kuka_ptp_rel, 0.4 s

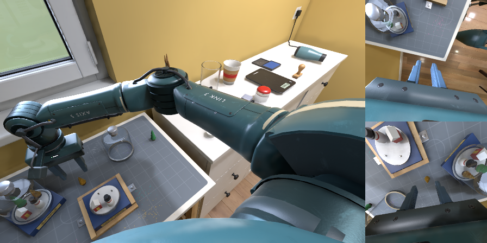R joints 81 2 -93 67 -97 84 -105, 493 47 81, 0 0 -100, 15 99 0, 45. L joints 126 64 -124 129 -79 80 -29, 346 256 197, 0 0 -100, -100 -3 0, 26. Torso joints 358. Base. Camera 94 -50 530, 57 -44 -69, -61 -79 0

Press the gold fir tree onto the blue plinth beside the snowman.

R: PTP_REL {A1 -3.93, A2 -1.89, A3 -2.26, A4 -4.68, A5 -2.19, A6 -4.00, A7 -2.00}
